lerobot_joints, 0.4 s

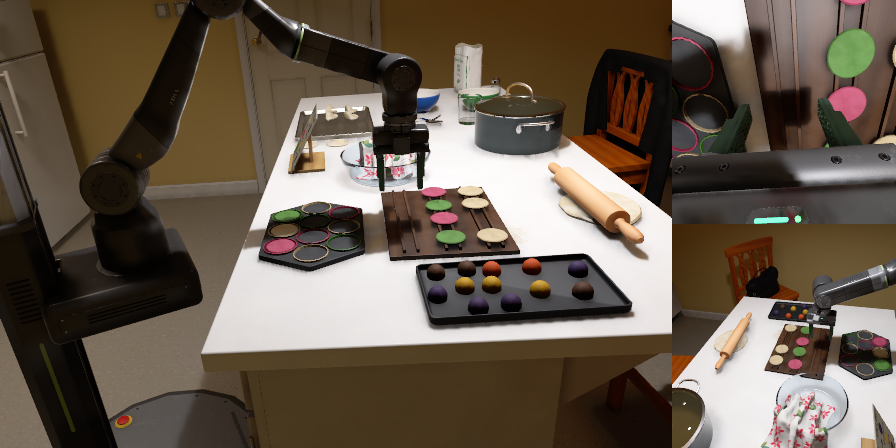R joints 16 45 67 0 69 -80, 602 -228 92, -1 0 -100, 89 -45 -1, 68. Torso joints 441. Base. Camera 55 -1146 503, 36 83 -42, 90 -42 -7
{"j1.pos": 16.4, "j2.pos": 44.6, "j3.pos": 66.6, "j4.pos": -0.2, "j5.pos": 69.2, "j6.pos": -79.8, "grip.pos": 62, "t1.pos": 441.3, "forward.pos": 0.0, "left.pos": 0.0, "turn_left.pos": 0.0}

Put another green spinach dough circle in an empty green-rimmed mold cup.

{"j1.pos": 14.8, "j2.pos": 55.6, "j3.pos": 49.9, "j4.pos": -0.1, "j5.pos": 74.5, "j6.pos": -78.2, "grip.pos": 62, "t1.pos": 441.3, "forward.pos": -0.1, "left.pos": -0.1, "turn_left.pos": 0.0}
